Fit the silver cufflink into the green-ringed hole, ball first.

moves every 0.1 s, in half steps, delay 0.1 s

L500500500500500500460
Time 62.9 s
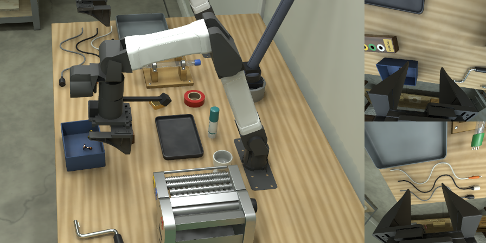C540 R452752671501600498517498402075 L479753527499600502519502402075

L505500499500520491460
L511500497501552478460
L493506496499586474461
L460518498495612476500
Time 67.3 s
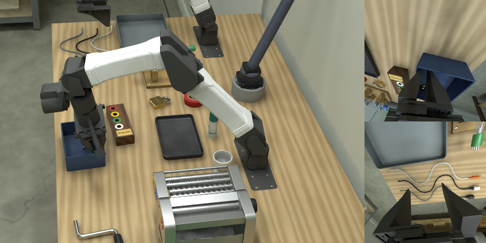C540 R452752671501600498517498402075 L462773536520595522406525477013

L492518518504500498500
L493520517504498498500
L494520515504496498500
L494520515
L492524514504496498500
L491530516505498496500
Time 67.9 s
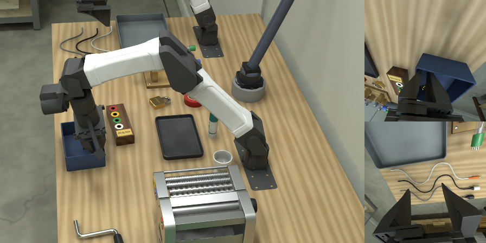C540 R452752671501600498517498402075 L461774536521595522406526477013

L491532516
L489532515505498496500
hold
hold
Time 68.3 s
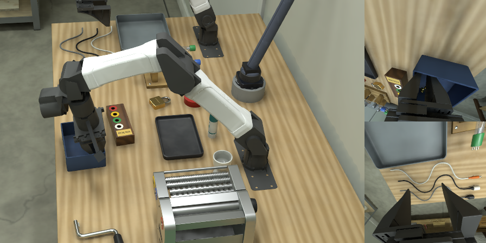C540 R452752671501600498517498402075 L462776536523595522407528477013

hold
hold
L492518514504498498497
hold
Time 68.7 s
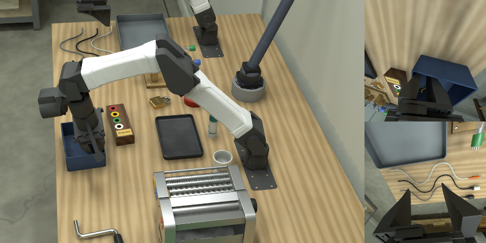C540 R452752671501600498517498402075 L461776536522595522407527477013

L494518515504498498497
L495518513
L497518514504498498497
hold
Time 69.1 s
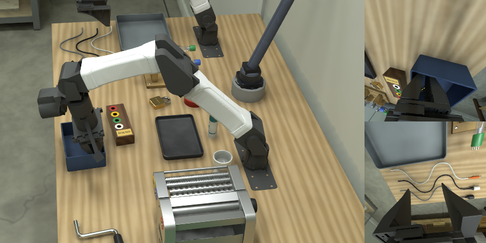C540 R452752671501600498517498402075 L461776536522595522407527476008

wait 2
L490480506497496510500
L484444500491494520500
L480408498487494532500
L479378500483498538500
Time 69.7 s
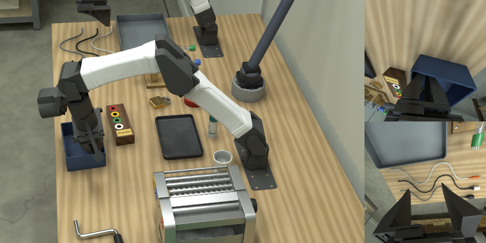C540 R452752671501600498517498402075 L461776536521595522407526475007

L488376509486514540500
L502402524490530534500
L520444537495542525500
L533482547496552519500
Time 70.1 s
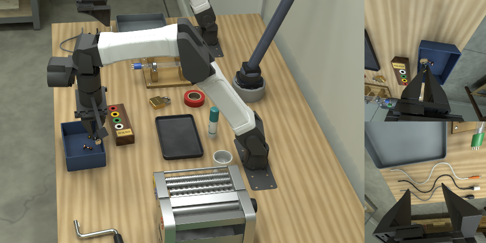C540 R452752671501600498517498402075 L460759538505598517403509479007

L544500555497558517500
L554502563496560519500
L567498573499562522500
L580502582499558522500
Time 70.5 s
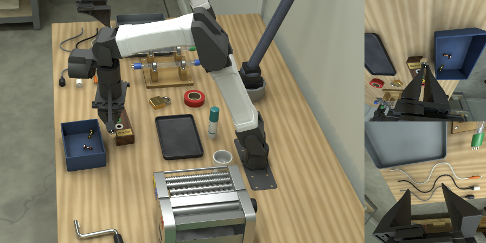C540 R452752671501600498517498402075 L470762547509598516400508503007

L588516587501544523500
L591534586
L595550580500512516500
L595556568499498511500
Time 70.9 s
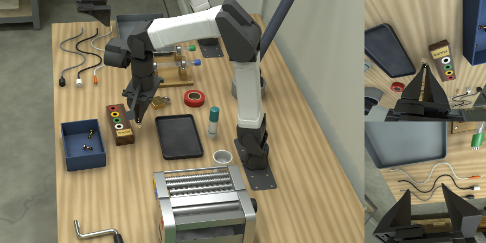C540 R452752671501600498517498402075 L488765560509598515404504527007

L588552552496494507500
L577542539495496504500
L552526525495498504500
L530512512496498507500
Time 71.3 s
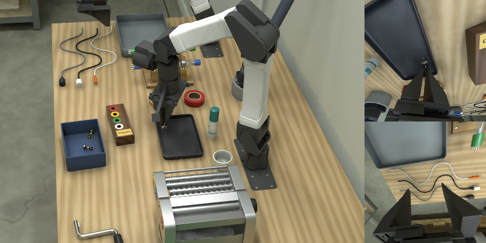C540 R452752671501600498517498402075 L504774568512598513405508531007

L510502506498498508500
hold
hold
L494496499
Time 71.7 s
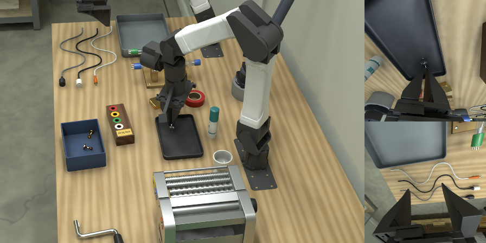C540 R452752671501600498517498402075 L507775570513598512405508531007

L495498497
L500510496495498504500
L504522493493498501500
L504522493494498499500
L504520493494498499524
L501518494
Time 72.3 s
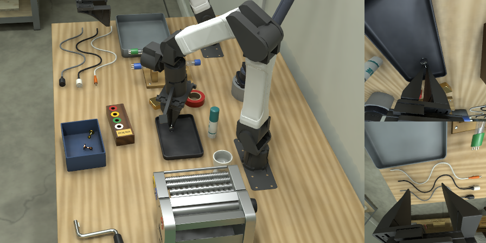C540 R452752671501600498517498402075 L508776570513598512405509531010

hold
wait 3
L511500501507490495500
L518488508521482491500
L513480517534474492500
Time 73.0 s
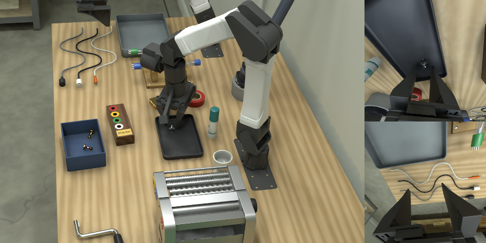C540 R452752671501600498517498402075 L508777570513598512405509531031

L507476525547466494500
L499476527554464498500
L492482526555462501500
L491488520555462501500
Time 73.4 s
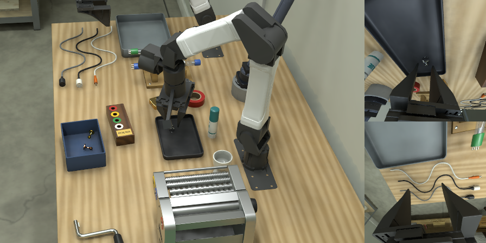C540 R452752671501600498517498402075 L508774570513595527402508520031

L489490515553460500500
L492492507548462500500
L494494499541466500500
L498496496530474501500
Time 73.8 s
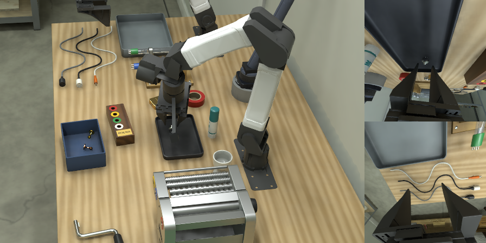C540 R452752671501600498517498402075 L508774569506587550400507500031

L500496496521480500500
L501496498
L503496499509490500500
hold
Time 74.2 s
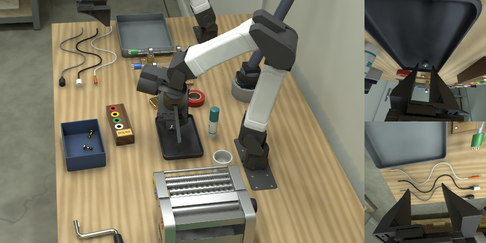C540 R452752671501600498517498402075 L508774567502583556401508492031

hold
hold
L500496504505496503500
hold
L500498504505496503496
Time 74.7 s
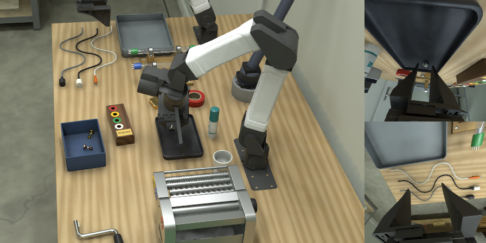C540 R452752671501600498517498402075 L508774567502583556401508491031

L498510503504496500500
L498520503504498498500
L499524502505500496500
L502526501505502496500
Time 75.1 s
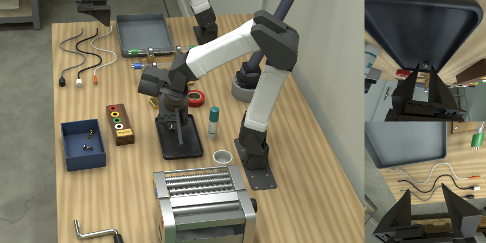C540 R452752671501600498517498402075 L508775567501583556401508491027

L503522502
hold
hold
L501510505504504500496
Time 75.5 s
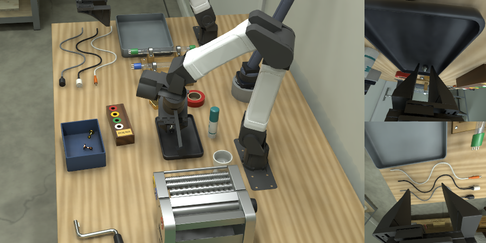C540 R452752671501600498517498402075 L508777566503583556401510490027

hold
L504510505504504500496
hold
L504510505505502499496
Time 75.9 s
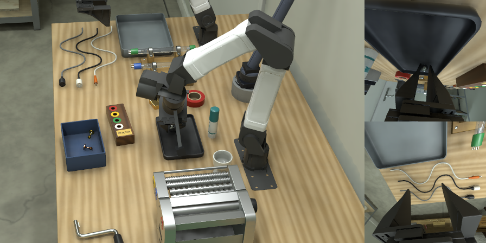C540 R452752671501600498517498402075 L508777566502583556401509491019

hold
L505510503505502499496
hold
hold
L512494491490502494500
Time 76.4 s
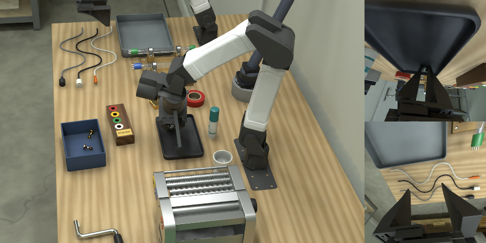C540 R452752671501600498517498402075 L508777566502582557401509491015

L516478477474502490500
L510464466459504488500
L494452458444504489500
L474448457438506495500
L466456455433508496500
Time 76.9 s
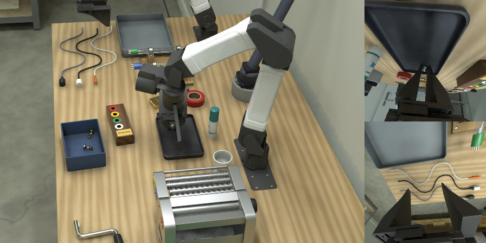C540 R452752671501600498517498402075 L507773565505588548401509493015

L463466456431510495500
L459470458431512495500
L455470463432514498500
L453470466433514501500
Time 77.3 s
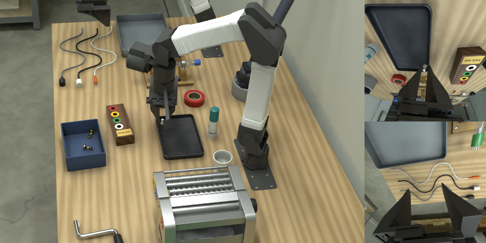C540 R452752671501600498517498402075 L500767562506597523400506498015

L451468470433516501500
L447466472432518503500
L440464475434518504500
L437466478433518505500
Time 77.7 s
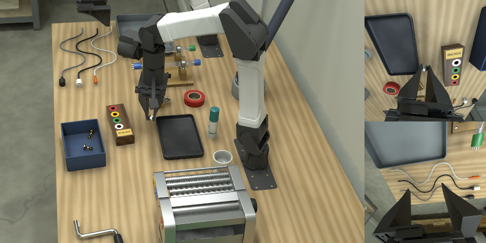C540 R452752671501600498517498402075 L491763561504600493400505506015

L433468480433518508500
L430476485434518511500
L427484495435520513500
L423494507437522514500
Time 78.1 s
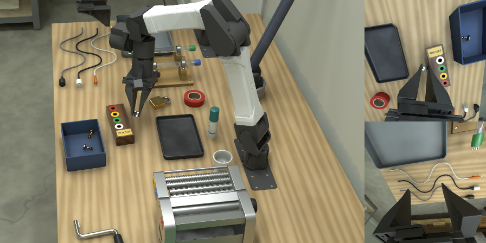C540 R452752671501600498517498402075 L481760561499596471401503514015

L426506517442522513500
L435514521448518510500
L454514515
L473508507475508504500
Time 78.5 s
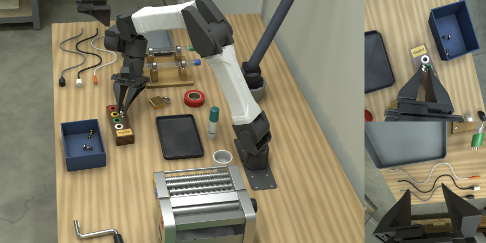C540 R452752671501600498517498402075 L471762565490586450403502524015

L488500500
hold
hold
hold
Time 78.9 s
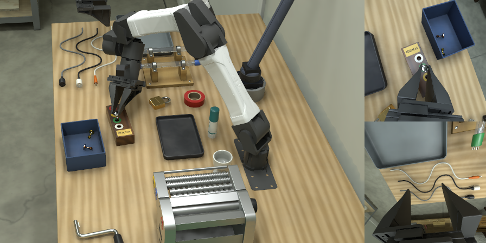C540 R452752671501600498517498402075 L468764566487581443404503526015

L490494494497500505500
L485492489501502510500
L484494488502502513500
L484500491
L489518491497502505500
L492534493496502500500
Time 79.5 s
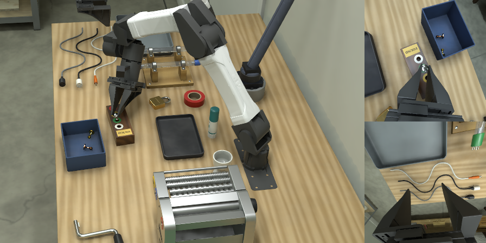C540 R452752671501600498517498402075 L468765565487581443403503526015

L499540495499500495500
L505546496500500491500
L506544497501500489500
hold
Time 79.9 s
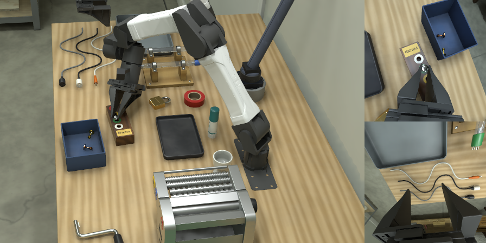C540 R452752671501600498517498402075 L468767565487581443403502526015

hold
hold
L504528498502500492513
hold
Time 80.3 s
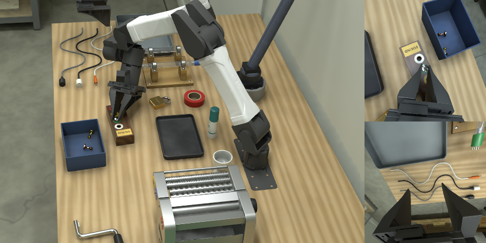C540 R452752671501600498517498402075 L468768565487581443403503526015

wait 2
L503526499
L499522511502502497500
L495508520505504499512
L509472512501504494500
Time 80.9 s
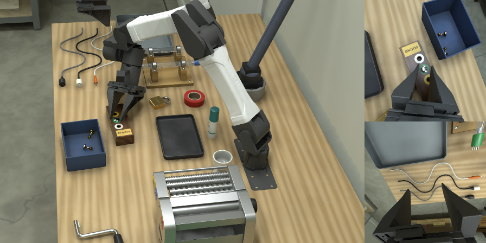C540 R452752671501600498517498402075 L468768565487581443404503526028

L523432504500502491500
L522402515504502498500
L518384533509500508500
L513384542514502515500
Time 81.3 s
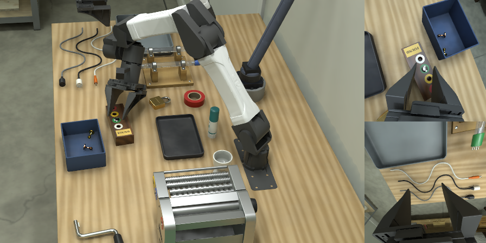C540 R452752671501600498517498402075 L468765565489581442404505527040

L512396539515504518500
L511416520509504517500
L509436505502502513500
L504452498499500511500
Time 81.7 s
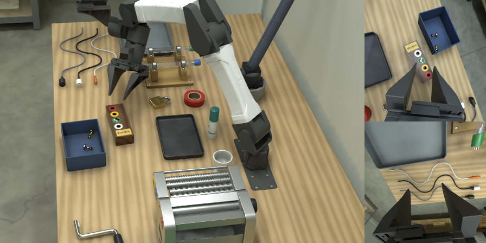C540 R452752671501600498517498402075 L469752571481583447405497530040

hold
hold
hold
hold
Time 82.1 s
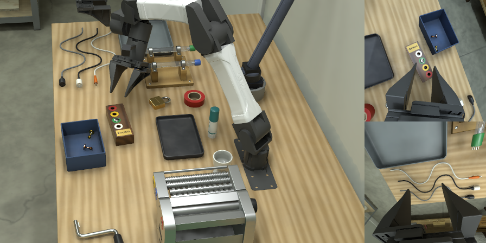C540 R452752671501600498517498402075 L469751571481582447405497530040

hold
hold
hold
hold
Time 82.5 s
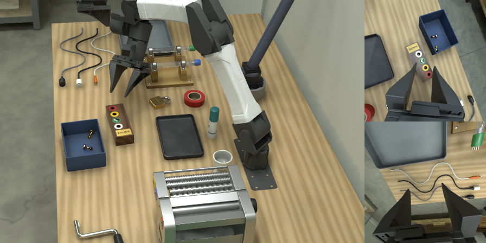C540 R452752671501600498517498402075 L469751571480582446405497530040

hold
hold
hold
hold
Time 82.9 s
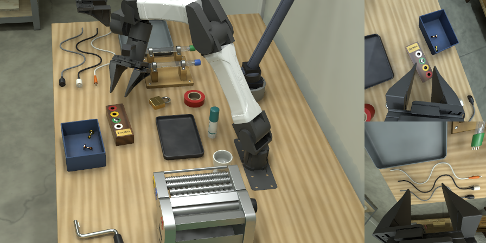C540 R452752671501600498517498402075 L469750571480582446405497530040

done
